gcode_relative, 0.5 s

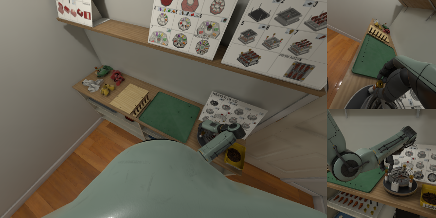R 389 -344 1013, 0 0 -100, 83 55 0, 25, tips 20 34 148, 31 78 150, 8 78 150, -13 48 80. Base. Camera 101 -7 1807, 56 -5 -83, -10 -100 0

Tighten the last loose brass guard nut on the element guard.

G91 G1 X-0.2 Y-0.3 Z-1.0 A0.0 B-0.1 C-0.9 S18.9
M100 (thumb) 0.2 -2.1 0.1
M100 (index) -0.9 -6.7 0.1
M100 (middle) 0.0 -1.7 -0.5
